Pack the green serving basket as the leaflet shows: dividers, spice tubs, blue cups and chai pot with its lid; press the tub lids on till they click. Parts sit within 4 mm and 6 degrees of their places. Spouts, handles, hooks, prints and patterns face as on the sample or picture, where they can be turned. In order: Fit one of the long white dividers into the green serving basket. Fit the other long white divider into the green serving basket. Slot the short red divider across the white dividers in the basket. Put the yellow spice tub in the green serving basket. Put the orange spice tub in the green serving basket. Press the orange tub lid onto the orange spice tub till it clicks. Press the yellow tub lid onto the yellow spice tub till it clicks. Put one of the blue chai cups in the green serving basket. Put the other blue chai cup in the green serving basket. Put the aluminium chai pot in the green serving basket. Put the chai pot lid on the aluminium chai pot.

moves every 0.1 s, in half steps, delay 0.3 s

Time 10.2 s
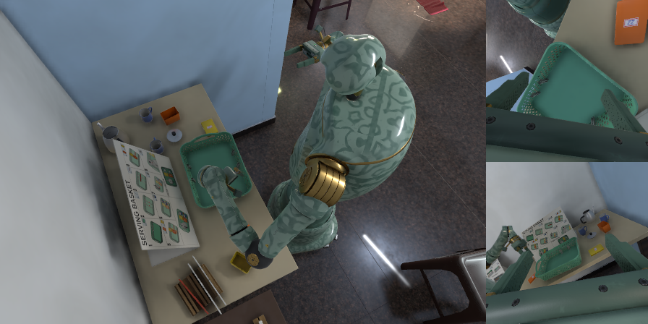C563 R550743495408507462466533588110e652743465 L486784366522595522422531445110e513749296

L435484406458576528500e489464472
L441478413457570521500e491466474
L449474423458560513500
L454470431460552508500
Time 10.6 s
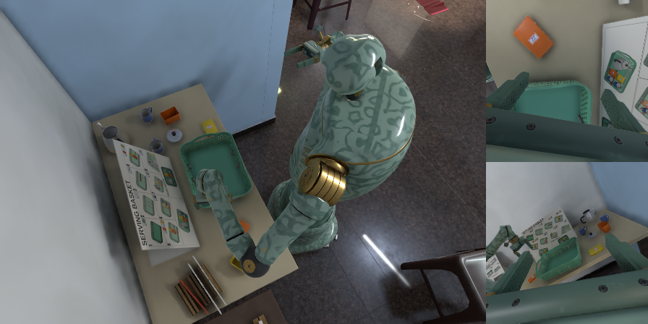C563 R550743495408507462466533588110e652743465 L469785345495599489400495500110e509741289

L463472442464542504500
L472474453469534503500
L481480466476524502500
L486486478484516500500
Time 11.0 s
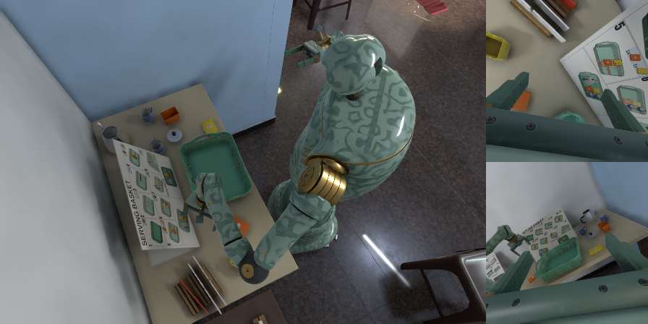C563 R550743495408507462466533588110e652743465 L458779328476591467411493545110e508734284

L492492488493508501500
hold
hold
L502504490500490500460
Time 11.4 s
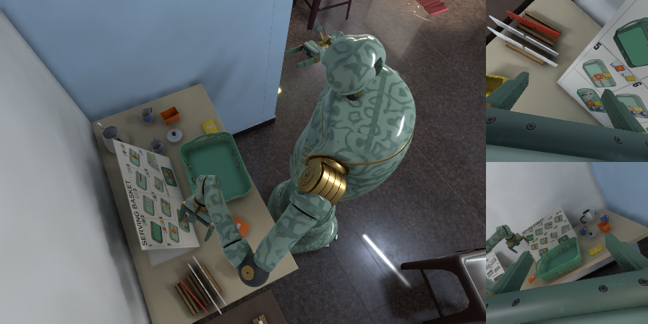C563 R550743495408507462466533588110e652743465 L454776322469585458420500559110e507731282

L506508479500480500460
L509512468498472501460
L511516461498466501460
L510518457499462498465
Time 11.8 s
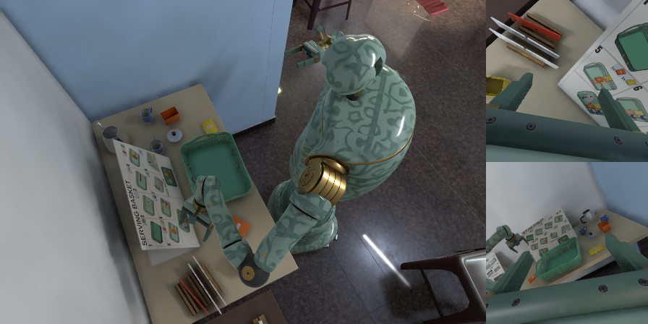C563 R550743495408507462466533588110e652743465 L455776320470585456417500556084e508731281

L512518458499462498500
L512516458498462501500
L512516458498462501500
L512516458500460500500
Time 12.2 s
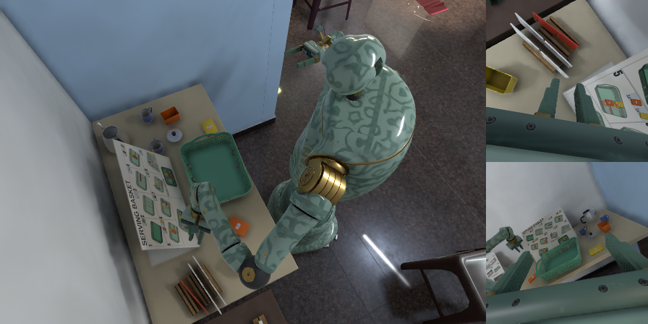C563 R550743495408507462466533588110e652743465 L457780310484584448404500529024e508729280

L513516460500460500500
L513516460499462498500
L513516460499462498500
L511516461498462501500
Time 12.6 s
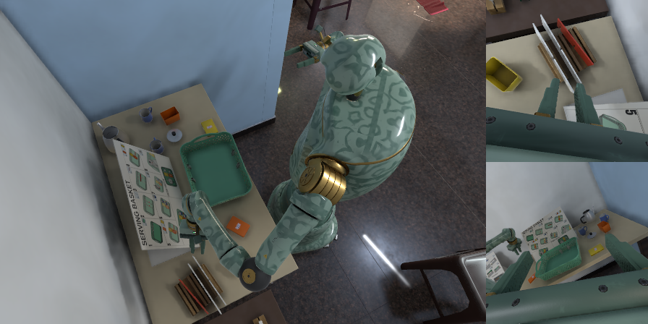C563 R550743495408507462466533588110e652743465 L459783302498584446400500504024e508728279

L511518461498462501500
L513518460499462498500
L511516461500462500500
L511514464500462500500
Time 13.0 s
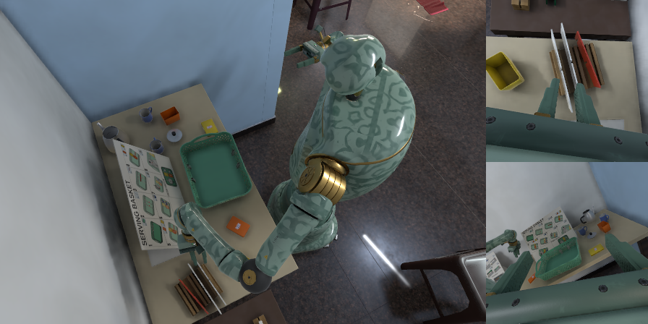C563 R550743495408507462466533588110e652743465 L462788293516583447404500471024e509726277

L511514467500466500500
L508512472499474498500
L506508482498482501500
L503504492500490500500
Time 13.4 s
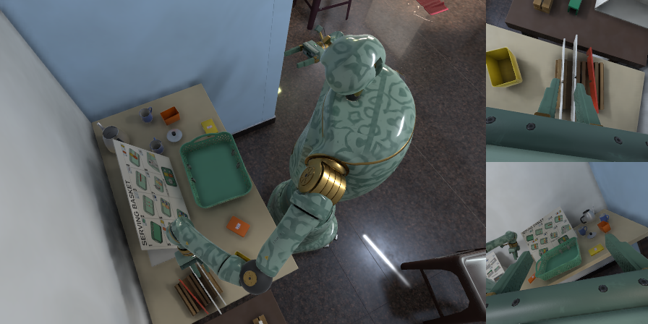C563 R550743495408507462466533588110e652743465 L464791286529583452414500448024e509725277

L502500496
L500498500500500500500
hold
L502502499
